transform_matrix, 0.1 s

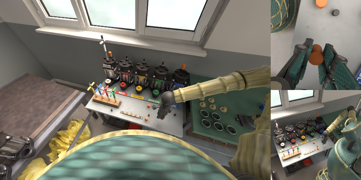R 465 -185 114, 0 0 -100, 97 -26 0, 22. Base. Camera 127 1 824, 64 2 -77, 3 -100 0
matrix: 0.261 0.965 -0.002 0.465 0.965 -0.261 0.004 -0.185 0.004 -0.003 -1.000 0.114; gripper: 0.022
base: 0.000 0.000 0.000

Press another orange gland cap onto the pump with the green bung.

matrix: 0.261 0.965 -0.004 0.501 0.965 -0.261 0.002 -0.187 0.001 -0.004 -1.000 0.164; gripper: 0.013
